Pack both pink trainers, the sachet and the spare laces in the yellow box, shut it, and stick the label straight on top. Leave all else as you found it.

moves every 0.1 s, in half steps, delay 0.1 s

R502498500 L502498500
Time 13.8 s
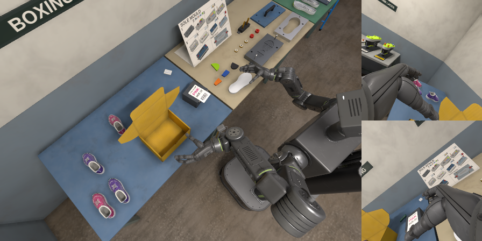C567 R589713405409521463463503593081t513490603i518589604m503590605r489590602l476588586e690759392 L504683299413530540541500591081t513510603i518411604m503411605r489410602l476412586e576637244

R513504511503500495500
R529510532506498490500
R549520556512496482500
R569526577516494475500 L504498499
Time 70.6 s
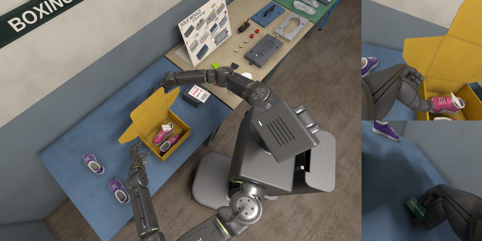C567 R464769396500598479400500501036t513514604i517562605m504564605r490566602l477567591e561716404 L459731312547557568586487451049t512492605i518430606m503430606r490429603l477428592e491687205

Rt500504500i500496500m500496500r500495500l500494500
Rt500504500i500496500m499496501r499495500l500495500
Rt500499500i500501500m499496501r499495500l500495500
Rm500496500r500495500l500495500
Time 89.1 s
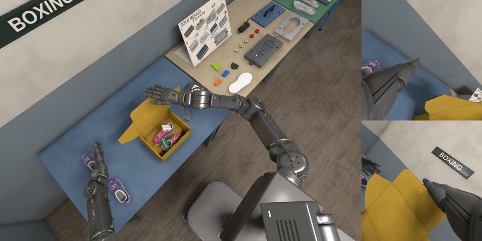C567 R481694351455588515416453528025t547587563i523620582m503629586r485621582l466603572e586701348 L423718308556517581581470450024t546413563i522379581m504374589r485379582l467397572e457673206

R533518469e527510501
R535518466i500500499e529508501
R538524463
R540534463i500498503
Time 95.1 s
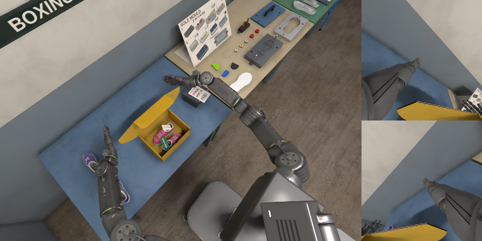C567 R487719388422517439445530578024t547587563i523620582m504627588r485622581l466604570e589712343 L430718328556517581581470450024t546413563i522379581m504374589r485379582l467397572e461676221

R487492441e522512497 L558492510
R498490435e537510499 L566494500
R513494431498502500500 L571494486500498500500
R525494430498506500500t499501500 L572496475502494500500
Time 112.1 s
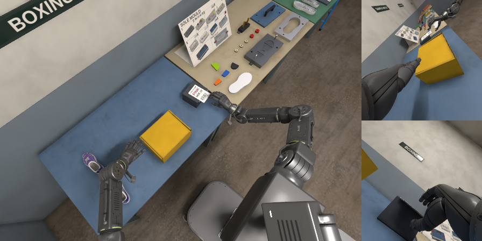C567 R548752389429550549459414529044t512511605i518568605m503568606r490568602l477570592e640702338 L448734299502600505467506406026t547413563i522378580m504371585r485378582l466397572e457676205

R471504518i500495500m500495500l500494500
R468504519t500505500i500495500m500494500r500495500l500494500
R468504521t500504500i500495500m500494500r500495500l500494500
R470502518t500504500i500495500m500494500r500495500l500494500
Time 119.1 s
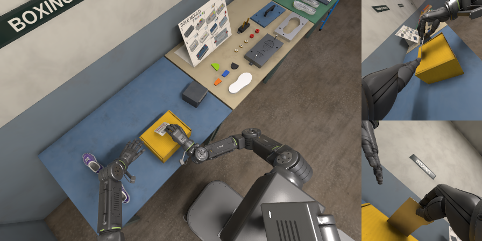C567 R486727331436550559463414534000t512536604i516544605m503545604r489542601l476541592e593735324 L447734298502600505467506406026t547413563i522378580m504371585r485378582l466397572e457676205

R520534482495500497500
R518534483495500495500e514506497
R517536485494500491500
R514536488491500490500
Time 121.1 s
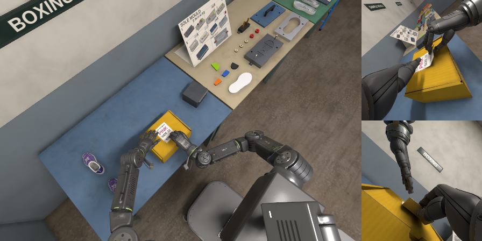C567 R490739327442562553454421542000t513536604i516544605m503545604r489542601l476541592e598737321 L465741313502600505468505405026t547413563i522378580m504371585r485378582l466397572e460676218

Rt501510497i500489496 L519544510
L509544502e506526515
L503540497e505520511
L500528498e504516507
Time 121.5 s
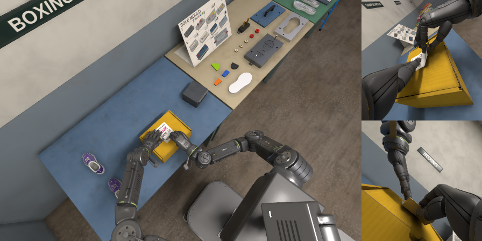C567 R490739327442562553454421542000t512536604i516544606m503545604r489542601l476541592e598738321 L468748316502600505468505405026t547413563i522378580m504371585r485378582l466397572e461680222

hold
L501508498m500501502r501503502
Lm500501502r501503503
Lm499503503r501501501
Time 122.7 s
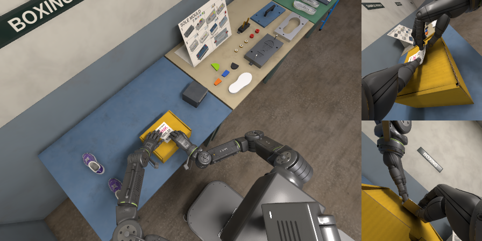C567 R490739327442562553454421542001t512533604i516546606m503547604r489545601l477544592e598738321 L468750316502600507468507405027t547413563i522378580m504369583r485378581l466397572e461682222

Rt501491500i501506500m500505501r500507501
Rt501492500m500503501 Lm499508508r501502502
Rt501494500l500504500 Lm499508508
R507498494r500501500 Lm499508509
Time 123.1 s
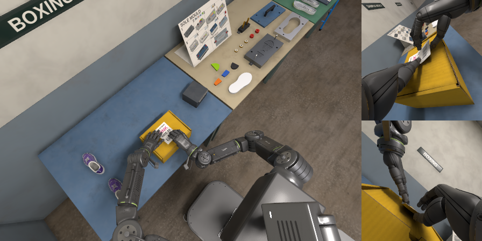C567 R490739327442562553455421542016t512524604i517552606m503553605r489552602l476553592e598738321 L468750316502600507468507405027t547413563i522378580m504369583r485378582l466397572e461682222

R515498486t500498499 Lr501502502
R525496477 Lm499508509
R530496472t499500500e523516476 Lm498509509
R533496477t500503501e526516473 Lm497509509r499502502
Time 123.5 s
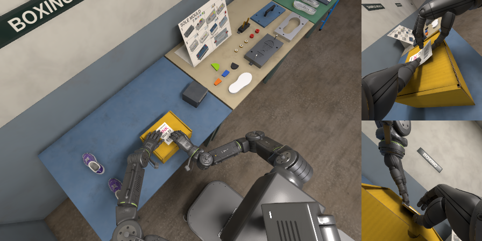C567 R493739325442562553455421542018t513522604i517553606m503552605r489553602l476555592e599738321 L468750316502600507468508406027t547413563i522378580m505370584r486379582l466397572e461682222

R536494487 Lm497509509
R538488513500498498500
R539480548497494497500 Lm497510510r499502502
R540472583497492497500t500501500 Lm496510510
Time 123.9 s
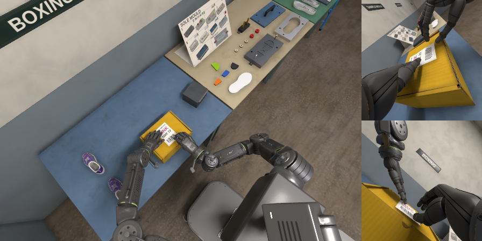C567 R498738324442562552454422542015t513525605i517553606m503552605r489553602l476555592e604740318 L468750316502600507468508406026t547413563i522378580m505370584r486379582l466397572e461682222

R541468603497490495500e564432574
R542464609497490495500e567420576 Lr499501501
R542464609497490495500e565414570
R537468598497492497500e557420556
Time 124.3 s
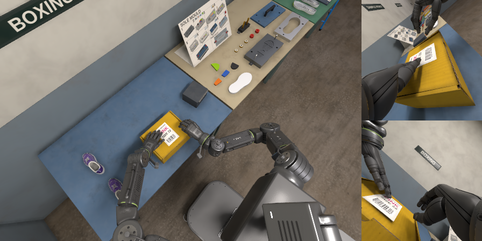C567 R505733340441565547449424541014t513526605i517553606m503552605r489553602l476555592e614730329 L468750316502600508468508406026t547413563i522378580m504370584r485379582l466397572e461682222

R531472583497494497500 Lm496511511
R523480558
R513488534500498498500
hold
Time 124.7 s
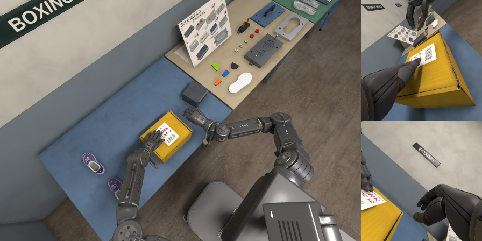C567 R510729353440567544447426540014t513526605i517553606m503552605r489553602l476555592e623719337 L469750316502600508468508406026t547413563i522378580m504371585r485379582l466397572e461682222

Lr500500501
Lm496511511
hold
Lm496512511r501502502
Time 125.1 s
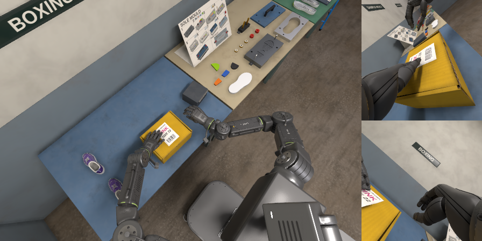C567 R510729354440567544446426540014t513526605i517553606m503552605r489553602l476555592e624717338 L468750316502600508468508406026t547413563i522378580m504371585r485379583l466397572e461682222

Lm496511511r501503503
R499500496 Lr501502502
R497500497 Lm496511511r501500500
Lm496511510
R498500499 Lm495510509r500500499
Lr500499499
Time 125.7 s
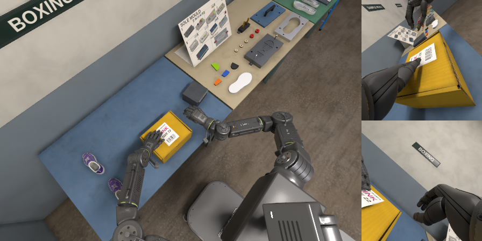C567 R510729354440567544446426540014t513526605i517553606m503552605r489553602l476555592e624717337 L468750316502600508468508406026t547413563i522378580m504371585r486379583l466397572e461682222

Lm495511510
hold
R500498502t500498500i500502500m500502500r500502500l501502500 L499504496m496512511
R507494519500498500500t500492500i500508500m500508500r500508500l501508500 L501488496494500501500
R514490540500496498500t500487500i500513500m500513500r501510500l500511500 L509474494494502501500m496512511
R523486556497494497500t500483500i500516500m500517500r501513500l500516500 L525470485
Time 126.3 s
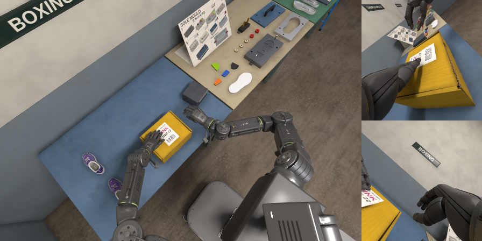C567 R510729354440567544446426540016t513525605i517554606m503553605r489554602l477556592e624717338 L469750316502600508468508406026t547413563i522378580m503371585r485378582l466397572e461681222

R527482565497494497500t500482499i500517499m500517500r500517500l500517499 L542478479496502501500
R530480569497494497500t500482500i500518500m500518500r500516501l500516496 L548494477m499503503
R530480571500494498500t500482499i500515500m500518500r500518500l500514495 L541510481m503495496
R529480573497494497500t500486499i500510500m500514500r500516500l500511495 L527524485m504492493
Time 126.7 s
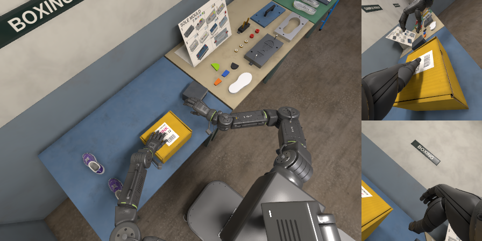C567 R514727365440569541443427539060t513503605i517576606m503576605r490574603l477577591e629709340 L474746314501600506466506406020t547413563i522378580m499382596r485378582l466397572e460677221

R527480574497494497500i500507498r500511499 L514530490m502493493
R525482566497494497500 L507524494m503494493
R523484556500494498500 L505512495m503497497
R516490537 L505490495m504499499e500488500
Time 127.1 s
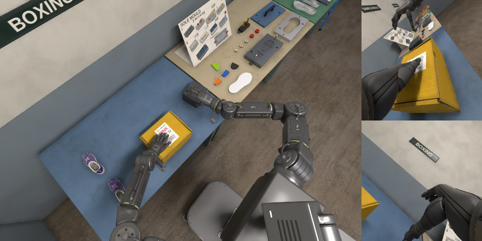C567 R518724376440570538441429538081t513490603i517586605m503589606r490590602l477588586e633702342 L477750312501600506466506406026t547413563i522378580m501371585r485378582l466397572e460677221

L510472489m503501502r500501501e497474497
L521466478m502501501r500501500e497462486
Re499494504 L532474465m499501502e494462483
R501496496 L536492462e497474486
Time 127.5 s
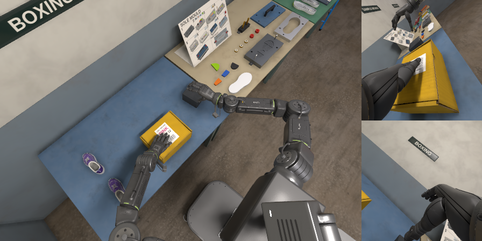C567 R520723382439571537440429537081t513489603i517586605m503590605r490590602l477588586e634699343 L478747311501600505466505406026t547413563i522378580m505370584r485379582l466397572e460674220

L531510467e498486492
L521526478m499500500e500500502
L513530486m500499499
L506524492m500499499r500500501
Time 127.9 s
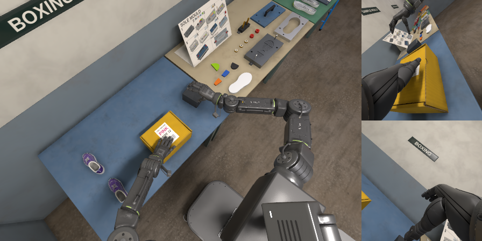C567 R520722381439571537440429537081t513489603i517587605m503590605r490590602l477588586e634698343 L483748306501600505466505406026t547413563i522378580m504370585r485379581l466397572e460670218

R501498498 L502510493
L501484489m500501501
L497460482
L490442468m500501501
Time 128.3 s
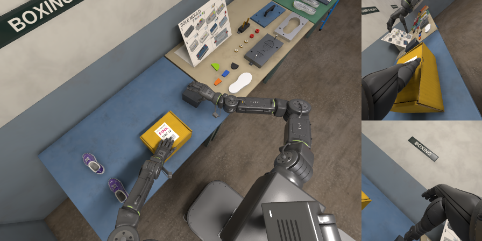C567 R520723381439571537440429537081t513489603i517587605m503590605r490590602l477588586e634698343 L484750305501600505466506406027t547413563i522378580m504369583r485378582l466397572e460671218

L481434449m500501501
L474436428e489470416
L466440414e491474401
L461444405500498498500
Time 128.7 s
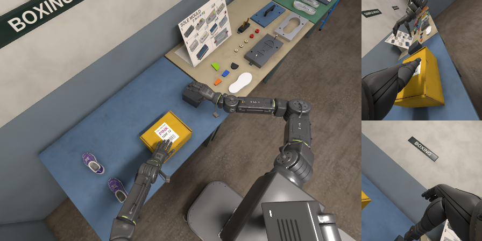C567 R520723381439571537440429537081t513489603i517587605m503590605r490590602l477588586e634698343 L482742300501600505466505406026t547413563i522378580m504371585r485379582l466397572e458666209

L459448403
L459450405
L463454410498498500500
L468460423
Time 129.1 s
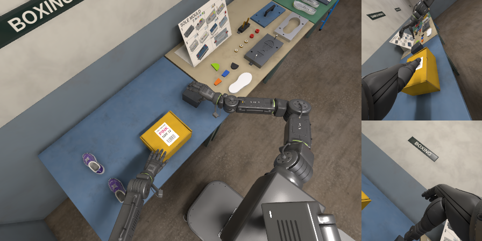C567 R520722381439571537440429537081t513489603i517588605m503590605r490590602l477588586e634698343 L474732284502600506467506406026t547413563i522378580m504371586r485379582l466397572e458664190

L476468438e514496433
L484480461
L493490479
hold
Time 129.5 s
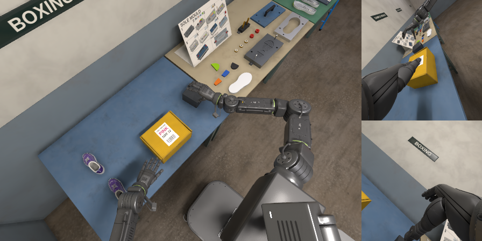C567 R520722381439571537440429537081t513489603i517588605m503590605r490590602l477588586e634698343 L470726273501600505468505405026t547413563i522378580m504371586r485379582l466397572e460664178

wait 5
R503498497
hold
hold
hold
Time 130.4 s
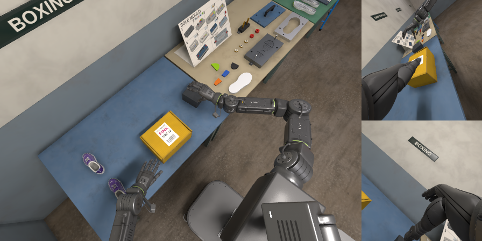C567 R520722381440571537440429537081t513489603i517588605m503590605r490590602l477588586e634698343 L469726272501600505468505405026t547413563i522378580m504371586r485379582l466397572e460664177

hold
hold
hold
hold
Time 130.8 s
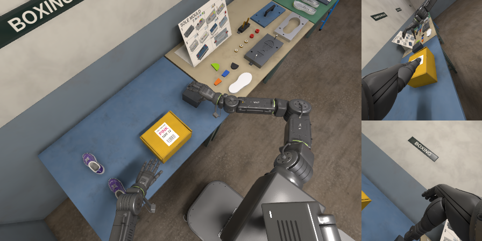C567 R520722381440571537440429537081t513489603i517588605m503590605r490590602l477588586e634698343 L469726272501600505468505405026t547413563i522378580m504371586r485379582l466397572e460664177

hold
hold
hold
hold
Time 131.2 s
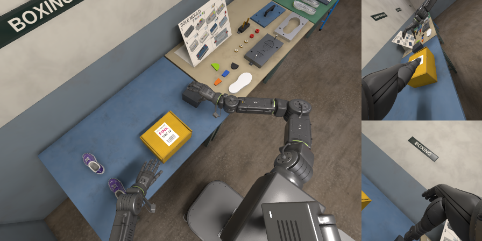C567 R520722381440571537440429537081t513489603i517588605m503590605r490590602l477588586e634698343 L469726272501600505468505405026t547413563i522378580m504371586r485379582l466397572e460664177

done
